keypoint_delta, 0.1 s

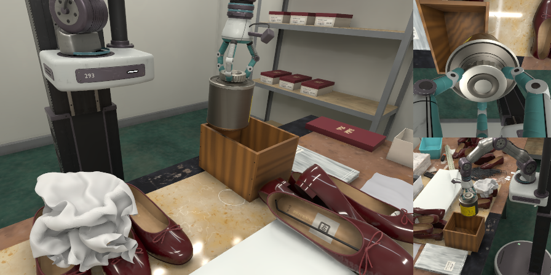R 73 134 645, -3 100 0, -98 -2 -19, 58, tips 0 -35 122, 32 18 123, -31 18 122. Camera 455, 2 44 90, 100 -5 0

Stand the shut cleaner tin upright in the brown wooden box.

R538507521487499497517500501t500531487i460478477m540481477
